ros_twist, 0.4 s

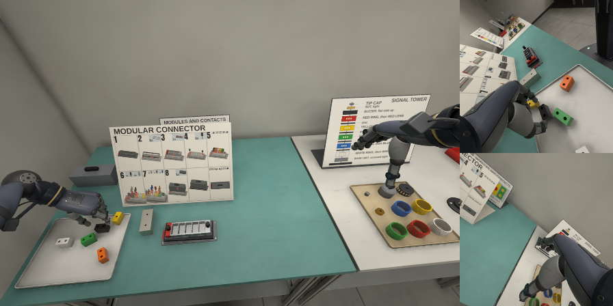R 408 -364 337, 0 0 -100, 100 0 0, 96, tips 15 -12 123, 21 106 124, 4 106 125, -13 107 122, -28 104 102. L 485 390 58, 0 0 -100, 0 100 0, 28, tips 15 -17 124, 15 -77 126, 6 -44 74, -10 -40 66, -21 -39 60. Base. Head -6 43. Camera 133 -8 655, 73 -7 -68, -10 -99 0

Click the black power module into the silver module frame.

right_twist: {linear: {x: 0.000, y: 0.000, z: 0.000}, angular: {x: 0.00, y: 0.00, z: 0.00}}
right_gripper: {position: 0.096}
right_thumb: {thumb_x: 0.000, thumb_y: 0.000, thumb_z: 0.000}
right_index: {index_x: 0.000, index_y: 0.000, index_z: 0.000}
right_middle: {middle_x: 0.000, middle_y: 0.000, middle_z: 0.000}
right_ring: {ring_x: 0.000, ring_y: 0.000, ring_z: 0.000}
right_little: {little_x: 0.000, little_y: 0.000, little_z: 0.000}
left_twist: {linear: {x: -0.003, y: -0.003, z: -0.036}, angular: {x: 0.00, y: 0.00, z: 0.00}}
left_gripper: {position: 0.028}
left_thumb: {thumb_x: 0.000, thumb_y: 0.000, thumb_z: 0.000}
left_index: {index_x: 0.000, index_y: 0.000, index_z: 0.000}
left_middle: {middle_x: 0.000, middle_y: 0.000, middle_z: 0.000}
left_ring: {ring_x: 0.000, ring_y: 0.000, ring_z: 0.000}
left_little: {little_x: 0.000, little_y: 0.000, little_z: 0.000}
cmd_vel: {linear: {x: 0.000, y: 0.000}, angular: {z: 0.000}}
head: {pan: 0.00, tilt: 0.00}
